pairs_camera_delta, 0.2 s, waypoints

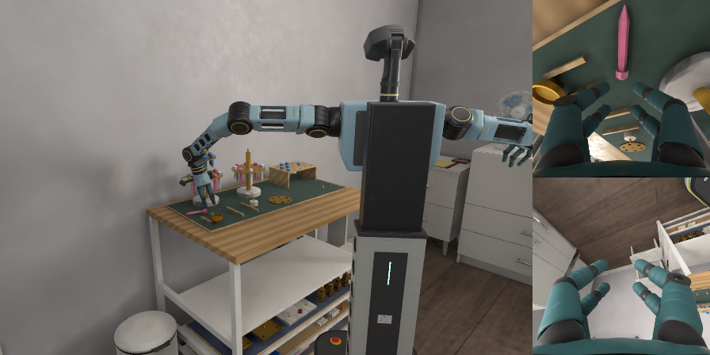R 1072 -71 1630, -14 77 62, -93 11 -35, 34, tips 18 -25 131, 19 25 131, -19 25 131, -19 -25 131. L -246 100 1602, 23 91 34, -30 -27 91, 29, tips 18 22 131, 19 -22 131, -19 -23 131, -19 22 131. Base. Camera 606, 0 -96 -28

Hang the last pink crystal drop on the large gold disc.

R: position x=+0 y=+0 z=+0 grip=-1 thumb thumb_x=+0 thumb_y=+0 thumb_z=+0 index index_x=+0 index_y=+0 index_z=+0 middle middle_x=+0 middle_y=+0 middle_z=+0 ring ring_x=+0 ring_y=+0 ring_z=+0 | L: position x=+0 y=+6 z=+3 rotation rx=+0.0 ry=-0.1 rz=+0.1 grip=+1 thumb thumb_x=+0 thumb_y=+0 thumb_z=+0 index index_x=+0 index_y=-1 index_z=+0 middle middle_x=+0 middle_y=-1 middle_z=+0 ring ring_x=+0 ring_y=+0 ring_z=+0 | base forward=+0 left=+0 turn_left=+0.0
